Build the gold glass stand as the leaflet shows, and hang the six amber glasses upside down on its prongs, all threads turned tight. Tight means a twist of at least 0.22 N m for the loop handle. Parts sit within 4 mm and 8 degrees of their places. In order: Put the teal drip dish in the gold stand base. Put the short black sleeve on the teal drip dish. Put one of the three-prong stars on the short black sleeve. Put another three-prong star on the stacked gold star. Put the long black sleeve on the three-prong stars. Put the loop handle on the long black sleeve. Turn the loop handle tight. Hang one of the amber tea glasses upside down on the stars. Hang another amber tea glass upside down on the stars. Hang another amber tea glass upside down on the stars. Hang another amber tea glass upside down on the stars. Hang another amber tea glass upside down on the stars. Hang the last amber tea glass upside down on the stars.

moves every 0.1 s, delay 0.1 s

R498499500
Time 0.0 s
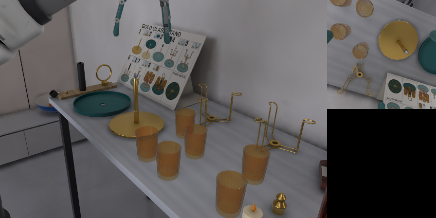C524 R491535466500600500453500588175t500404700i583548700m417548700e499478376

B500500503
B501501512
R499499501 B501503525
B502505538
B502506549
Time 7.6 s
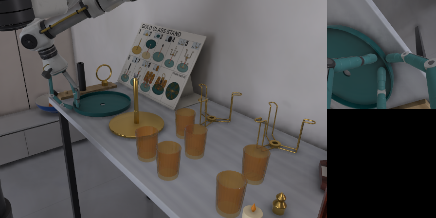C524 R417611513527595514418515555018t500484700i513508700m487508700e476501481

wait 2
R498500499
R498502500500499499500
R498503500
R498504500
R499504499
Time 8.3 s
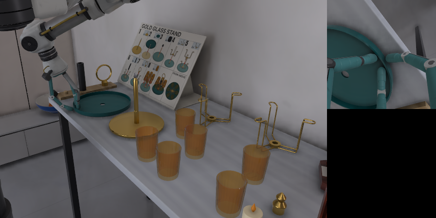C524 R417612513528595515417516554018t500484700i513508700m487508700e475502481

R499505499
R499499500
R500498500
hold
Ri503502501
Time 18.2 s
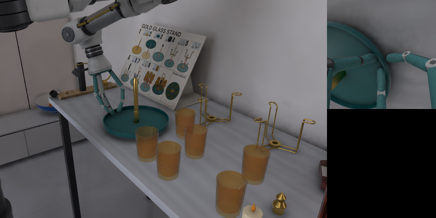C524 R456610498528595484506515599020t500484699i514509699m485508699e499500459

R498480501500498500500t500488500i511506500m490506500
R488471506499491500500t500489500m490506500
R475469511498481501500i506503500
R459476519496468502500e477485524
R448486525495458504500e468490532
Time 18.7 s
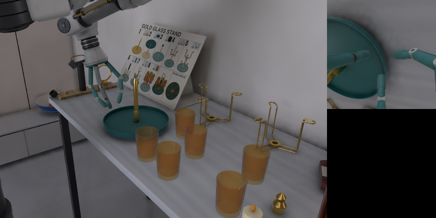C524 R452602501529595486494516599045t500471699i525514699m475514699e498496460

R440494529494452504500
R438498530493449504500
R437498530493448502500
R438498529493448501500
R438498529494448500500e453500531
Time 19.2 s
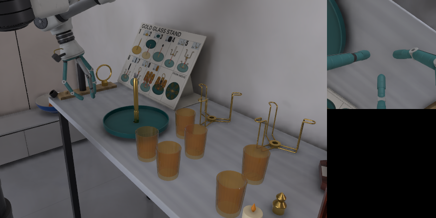C524 R429600514530595497434523572046t500471699i525515699m474515699e483494475

R439499529494448499500
R439499529493448497500
R438499529493448495500
R437499530493448494500
R437499530494449493500e442501520
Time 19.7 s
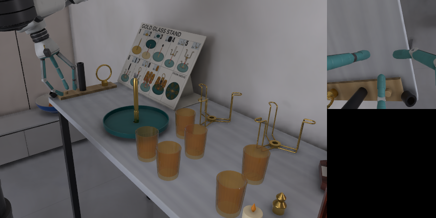C524 R405600527530595510405530508046t500471699i525515699m474515699e463494487

R441498528494453492500e447499515
R448498524495458493500e451500512
R459498519496467494500e463502508
R471499513497476496500e474502505
R483499508499486498500
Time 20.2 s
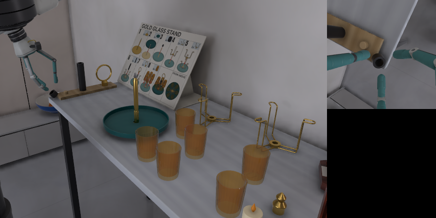C524 R384599538531593520421537452046t500471699i525515699m474515699e441494494

R492499504500493499500
hold
hold
hold
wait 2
R502506501
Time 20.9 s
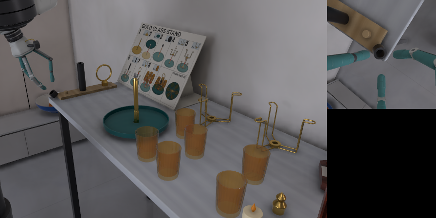C524 R381599540530593522426537444046t500471699i525515699m474515699e438494494

R505514503
R509523506
R511526508
R510523508
R508518505
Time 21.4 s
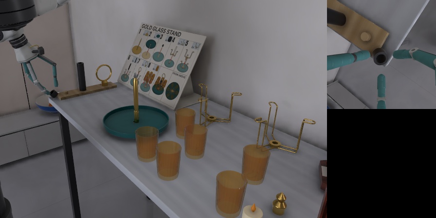C524 R384606542530593522426537444046t500471699i525515699m474515699e439498495

R504510503
hold
hold
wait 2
Rt500505500i496498500m504498500
R499500500
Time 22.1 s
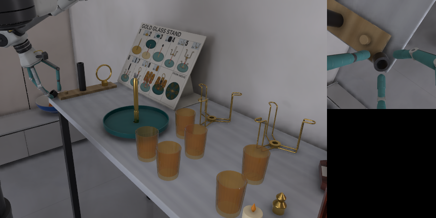C524 R385610543530593522426537444046t500471699i525515699m474515699e439501495

Rt500505500
Rt500505500i496498500m503498500
Rt500505500m503498500
Rt500505500i497498500m503498500
Rt500505500i497498500m503498500
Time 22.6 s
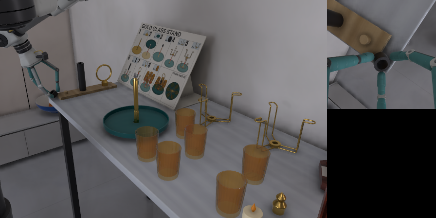C524 R385611543530593522426537444031t500480699i519511699m480511699e439502495

Rt500505500i497498500m503498500
Rt500499500i496498500m503498500
Rt500504499i496497499m504498499
Rt500511496i488493496m511494496
Rt500517494i482489493m519490493
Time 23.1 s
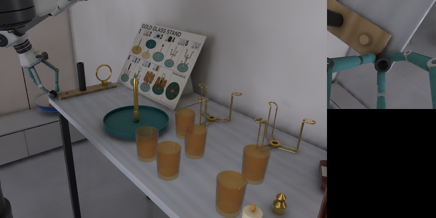C524 R385611543530593522426537444025t500483700i517510700m482510699e439502495

Rt500516494i480488492m520488492
hold
hold
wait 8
Ri479488491
hold
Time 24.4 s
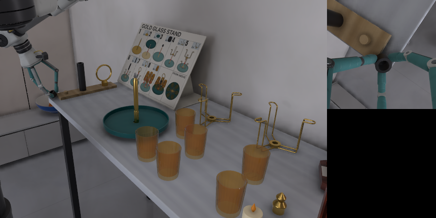C524 R385611543530593522426537444023t500485698i516510699m483510699e439502495

hold
R500490499
R501481498500500501500
R508470494499501502500
R518465489499503503500e528474492
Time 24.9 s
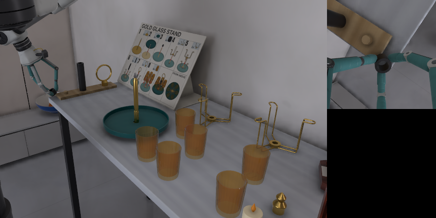C524 R386607543529593522426537444022t500485698i516510699m483510699e440500495

R535464479498505506500e550470484
R549465470498507508500
R560467463497509510500
R564467460496510511500
R565468460496510511500t500514496i481487492m520489492
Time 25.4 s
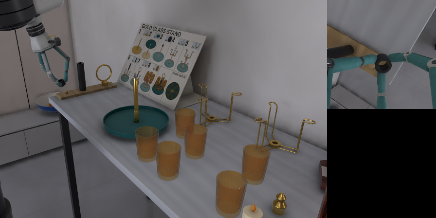C524 R402594533522596518418528450022t500485698i516510699m483510699e460489487

R564468460495510511500e579482441
R564468460495510511500e575486435
R564468460495510511500e570487428
R564468460495510510500
R564468460495510510500
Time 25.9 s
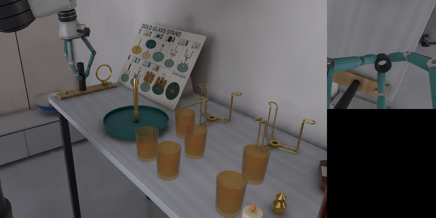C524 R427582516508599511409511461022t500485699i516509699m483510698e492483463

R564469460494510510500
R564469461494510510500e543503415
R564469460494510510500e535506415
R564469460493510509500e528509418
R563469460493509509500e521511422
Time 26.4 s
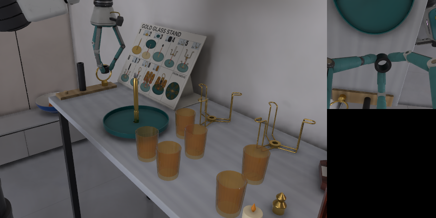C524 R453570500494600504404495474022t500485699i516509699m483510698e512482430

R562470461493509509500
R557474464494508508500i480489492
R550482468494508507500
R534495478
R518507488497503502500
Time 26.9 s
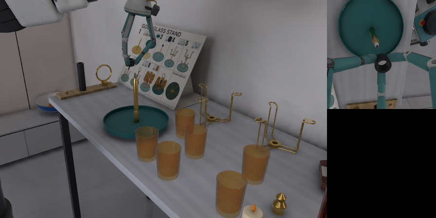C524 R476560484482598497403481487022t500485699i516509699m483510698e519488401

R505510496
R500507499
hold
hold
hold
hold
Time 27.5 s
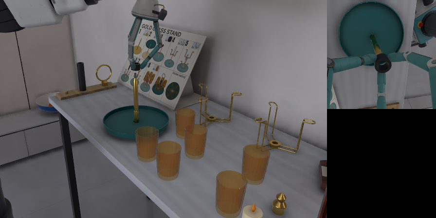C524 R479562482481598496403480488022t500485699i516509699m483510698e519491398

hold
R498499499
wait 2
R497505500500500498500
R495511500500500496500
R495518500500500496500
R497522500501500497500
R498527500e501506498
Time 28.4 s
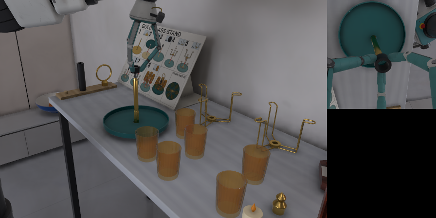C524 R478566483484599496402483488022t500485699i516509699m483510698e519491399

R499532499
R499540500500500500500
R499548500500500502500
R501553500498500508500
R503553500497500514500
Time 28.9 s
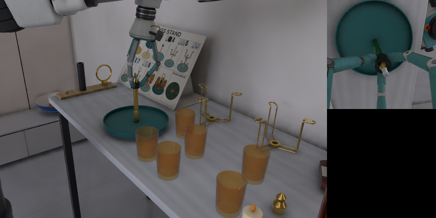C524 R478580483484599496402484488022t500485699i516509699m483510698e520495400

R504550500496500515500e501514509
R503546500497500512500
R501541500499500507500
R499537500
R498530499
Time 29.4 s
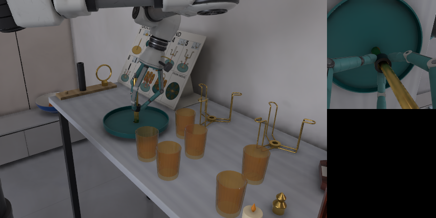C524 R479600483468594492406467489023t500485699i516510699m483510698e520500404

R498522499t500514496m518487493
R498514499t500513496i478488491
hold
hold
hold
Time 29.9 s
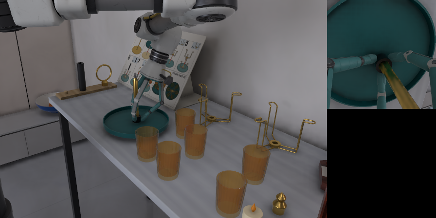C524 R479608483467594492406466489023t500485698i516510699m483510699e520503406

R499499500
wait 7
Rt500512497i480488492m519488493
Rt500506499i490494497m509494497
Rt500499500i500501500m499500500
Ri501500500m499500500
Rt500498500i501500500m499500500
Rt500498500i501501500m499501500
Rt500497500i502501500m497501500
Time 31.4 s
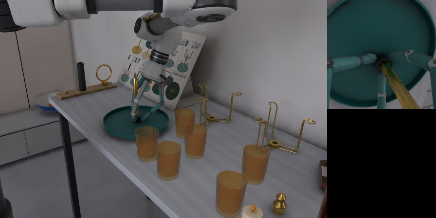C524 R479608483467594492406466489027t500483699i518511700m482511699e520503406

Rm498501500
Rt500496500m499500500
Rt500497500m501499500
hold
R499499499
Rt500498501
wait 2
R499498499
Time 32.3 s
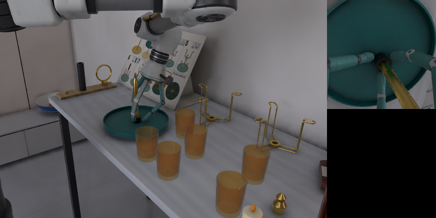C524 R479608483467594492406466489032t500478699i520512700m480511699e520503406

R499491499t500491501i505502500m495503501
R500482500t500483501i510505500m489506501
R510470503t500479500i514507500m486508500
R523460506t500484500i515508500m485509500
R538454509500501499500t500487500i515509500m485509500
R549452511500502497500t500487500i515509500m485509500
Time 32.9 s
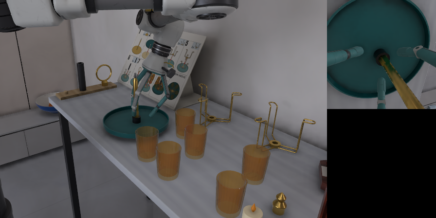C524 R481601484467594492406467489070t500456700i535520700m466520700e520502403

R556451511500504493500t500485500i515509500m485509500e500485497
R559452511500507490500t500484500i515509500m485509500
R563460511500509487500t500486500i513508500m487508500
R567470511501510486500
R571483512501510485500
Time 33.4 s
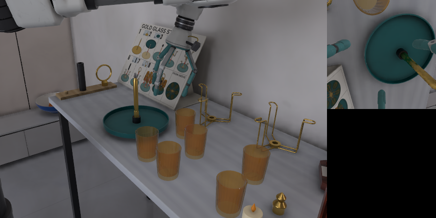C524 R507582488477597495403477497127t500430700i561535700m440535700e520496401

R572493512501510485500e499497510
R568500511502509486500e499496512
R561504510502508487500e500499513
R548504507502506490500e499500509
R534503505501504492500e500503508
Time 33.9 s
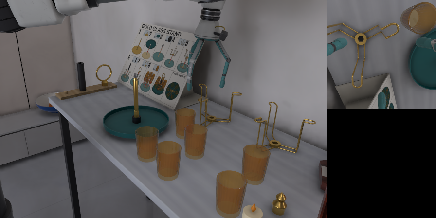C524 R534580493493600498401493508131t500428700i562536700m438536700e519495404

R519501503501502495500e500503505
Re500502503
hold
hold
hold
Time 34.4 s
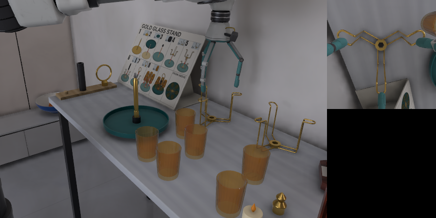C524 R543581494500600499401500512131t500428700i562536700m438536700e519495406

hold
R499505499
R499512499501501500500
R499519499
R499521499
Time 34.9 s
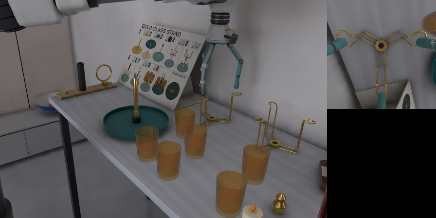C524 R544583494500600500401500512131t500428700i562536700m438536700e519496406

R498519499
R498515499
R498509499
hold
hold
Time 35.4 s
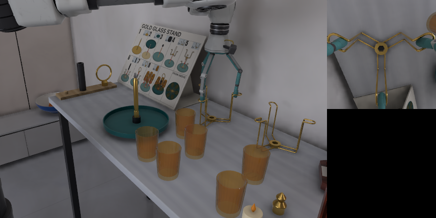C524 R543590494500600500401500512131t500428700i562536700m438536700e520498406

hold
Rt500496500i503502500m496502500
Rt500490500i508504500m491504500
Rt500486499i512507499m487507499
Rt500484499i514508499m486508499
Rt500486500i513507500m487507500
Rt500484499i514508499m487509499
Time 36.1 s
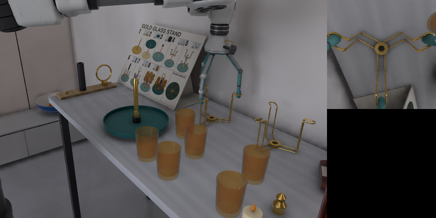C524 R543591494500600500401500512153t500417700i572541700m427541700e520498406

Rt500483497i515510496m485511496
Rt500481495i517512494m483512494
Rt500479493i518514492m481514492
Rt500477492i520515491m479515491
Rt500476490i522517489m478517489
Rt500474489i524518488m476518488
Rt500472488i526520487m474520487
Rt500469487i528521486m472521485
Ri530523485m470523484
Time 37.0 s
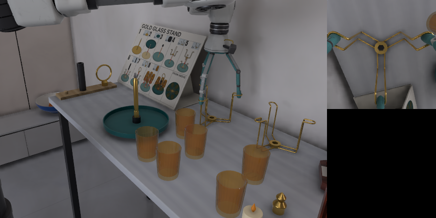C524 R543590494500600500401500512155t500415703i573540704m427540704e520498406

R499496499t500468488i532524484m468524483
R500487499500499499500t500468487i534526482m466526482
R498473499500500499500t500468487i535527480m465527480
R495457499500502499500i537528479m463528479
R488443497500507500500i539528477m461528477e498483493
R480431496500512500500i541529476m459529476
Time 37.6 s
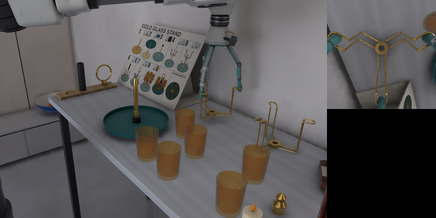C524 R543582494500600500401500513156t500416703i574542704m427542703e520497405

R475423495500516500500i542529475m458530475
R471419494500518500500i543529474m457530474
R469419494500519500500e496477495
R465421493500520500500
R456429491499521500500m457528474
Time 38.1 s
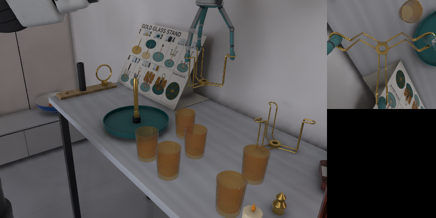C524 R533552493501600501406500535156t500418704i574543703m427544703e519489401

R442442489499522500500
R431460487499522500500
R422477485500522501500e497489492
R417491484500522501500m457528475
R415499483500521501500
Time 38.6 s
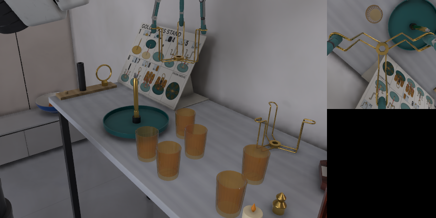C524 R509533488501600500421501562156t500418704i574543703m427543703e517482399

R418505484500520501500
R425509486500518501500
R442514489500514501500i543527474m457527475e498494504
R463519493500509501500
R482518496m456527475
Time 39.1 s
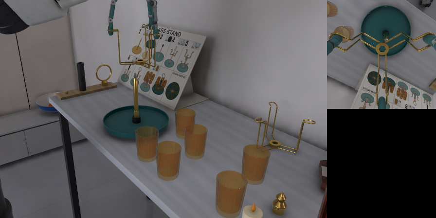C524 R480536483501600500439501579156t500418704i574543703m427543703e516478400

R493512498
hold
Ri544527475
hold
hold
R499505500499500500500
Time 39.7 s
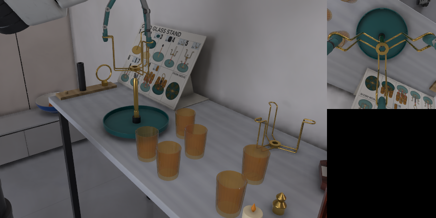C524 R477541483500600500441500581156t500418704i573543703m426543703e516478400

R500512500498500500500i544526475
R499519500
R499522499
R498526499
R498531499m456526475
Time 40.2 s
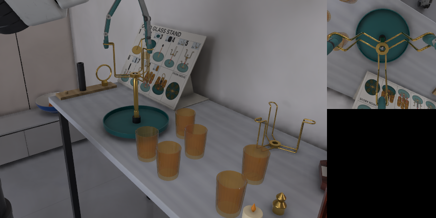C524 R478547483500600498441502581156t500418704i573543703m426543703e517480401

R499539499e504516498
R499547499i544526475e504516498
R499550499
R498550499
R498542499i545526475
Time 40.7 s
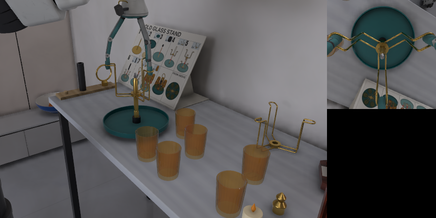C524 R478564482500600498441502581156t500418704i573543703m426543703e518485402

R498532499
R498518499
Ri544525474m456526474
hold
hold
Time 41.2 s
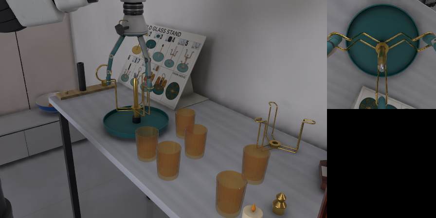C524 R478575482500600498441501581156t500417704i574543703m427543703e519490403

Rm455526475
hold
R499500499
R499502500
R499505500
R499506500i545525475
R499506499
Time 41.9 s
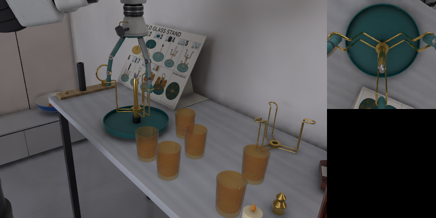C524 R478577483500600498441501581156t500417704i573543703m426543703e519491403

R499506499
R499506499
R499506499
R499506499
R499506499
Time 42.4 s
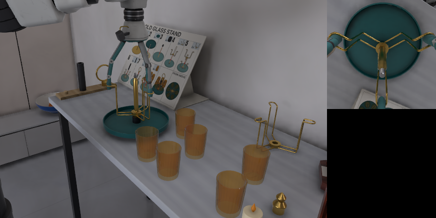C524 R478580483500600499441501581156t500417704i573543703m426543703e519492403

R499505500
R499503500
hold
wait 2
Rt500480492i526514487m475514487
Rt500494495i507503494m493504494
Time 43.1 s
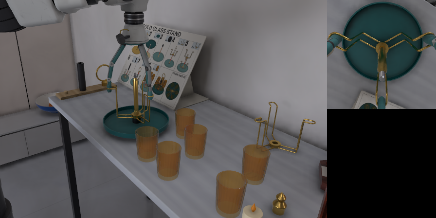C524 R478582483500600499441501581156t500417704i573543703m426543703e519492404

Rt500500496i499499496m500499496
Rt500505498i495497498m505497498
Rt500510499i490495499m509495499
Rt500508501i489494502m510495502
Rt500525501i468481501m532482501
